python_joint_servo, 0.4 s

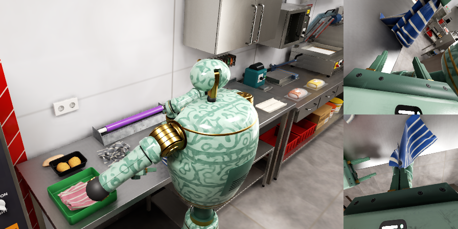R joints 80 23 -92 123 111 -110 -46, 309 -48 232, 5 1 -100, 1 -100 -1, 1. L joints 30 55 -72 104 137 -38 -58, 309 102 106, 2 -90 -43, -89 -21 41, 69. Torso joints 569. Base. Camera -650 832 1105, 64 -59 -48, -67 -75 3
right.servo_j([1.400, 0.407, -1.602, 2.139, 1.943, -1.919, -0.798])
right.gripper.move(0.001)
left.servo_j([0.518, 0.954, -1.258, 1.809, 2.389, -0.670, -1.005])
left.gripper.move(0.069)
torso.move(0.569)
base.move(0.000, 0.000, 0.000)

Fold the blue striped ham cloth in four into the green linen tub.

right.servo_j([1.389, 0.416, -1.583, 2.137, 1.952, -1.938, -0.946])
right.gripper.move(0.000)
left.servo_j([0.518, 0.954, -1.259, 1.810, 2.388, -0.669, -1.004])
